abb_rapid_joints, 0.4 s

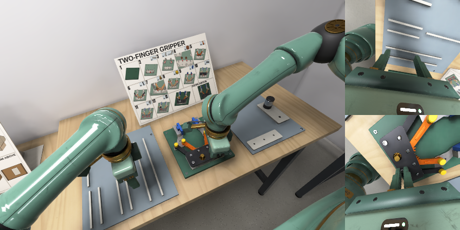R joints 113 14 -112 110 119 -80 43, 402 -19 47, 1 1 -100, 96 -29 1, 8. L joints 88 57 -74 122 130 -123 16, 421 247 101, 0 1 -100, 100 -1 0, 64. Torso joints 285. Base. Camera 161 178 556, 67 -20 -72, -39 -92 -10
T_ROB_R: MoveAbsJ [113.3,13.7,-112.0,110.3,118.8,-80.2,42.8], vmax, fine, tool0;
T_ROB_R: g_MoveTo 8.2;
T_ROB_L: MoveAbsJ [87.8,57.3,-73.7,122.4,130.2,-122.8,16.0], vmax, fine, tool0;
T_ROB_L: g_MoveTo 64.1;
Set_torso [284.6];
Set_base [0.0,0.0,0.0];

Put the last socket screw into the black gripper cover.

T_ROB_R: MoveAbsJ [121.0,9.9,-120.0,110.1,121.8,-69.4,92.4], vmax, fine, tool0;
T_ROB_R: g_MoveTo 0.0;
T_ROB_L: MoveAbsJ [87.7,57.4,-73.6,122.3,130.2,-122.8,15.9], vmax, fine, tool0;
Set_base [0.0,0.2,0.0];
